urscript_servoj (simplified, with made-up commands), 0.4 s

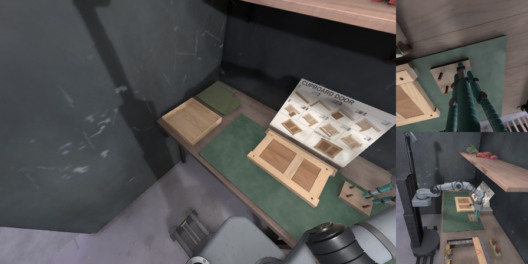R joints 11 12 62 54 -21 75 -73, 673 -219 879, 0 0 -100, 49 -87 0, 26. Torso joints 763. Base. Camera -7 221 1589, 43 43 -80, 71 -71 0
servoj([0.1894, 0.2023, 1.0851, 0.9352, -0.3702, 1.3171, -1.2683])
rq_move(203)
set_torso([0.763])
set_base([0.000, 0.000, 0.0000])

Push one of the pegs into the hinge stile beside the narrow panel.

servoj([0.1871, 0.2058, 1.1006, 0.9378, -0.3614, 1.2925, -1.2601])
